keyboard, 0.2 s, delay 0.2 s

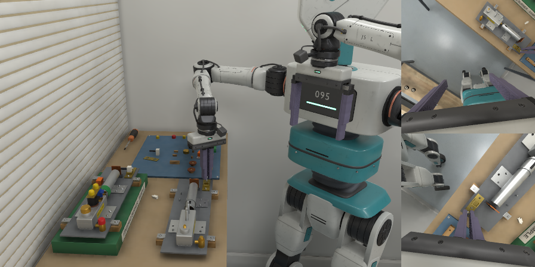R 19 623 1154, 0 100 0, -90 0 -44, 8. L 303 340 891, 0 100 0, -65 0 76, 128. Base. Camera 664, 0 37 93, 100 0 0

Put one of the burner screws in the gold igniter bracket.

R> f3 x7
